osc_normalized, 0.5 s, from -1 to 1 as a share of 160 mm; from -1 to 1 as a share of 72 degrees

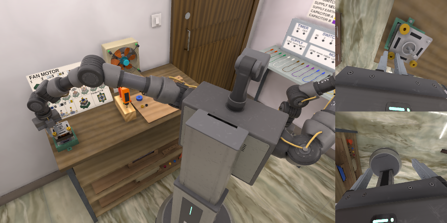R 342 -180 914, 0 0 -100, 0 -100 0, 110. L -329 736 944, 0 0 -100, 99 -17 0, 19. Base. Camera -587 -133 1762, 61 42 -67, 58 -81 2

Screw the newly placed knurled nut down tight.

[0.000, 0.000, 0.000, 0.000, 0.000, 0.000, -1.00, 0.000, -0.006, 0.000, -0.001, 0.001, -0.424, 0.38, 0.000, 0.000, 0.000]
